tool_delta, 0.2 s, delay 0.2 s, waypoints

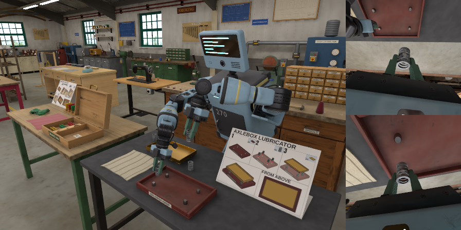R -93 655 1044, -22 94 -26, 75 -1 -66, 30. L 62 398 913, -30 94 -19, 55 1 -84, 31. Base. Camera 742, -1 32 95, 100 2 0

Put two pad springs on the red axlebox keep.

R501499499500500501470 L501499499500500500469 B533530487
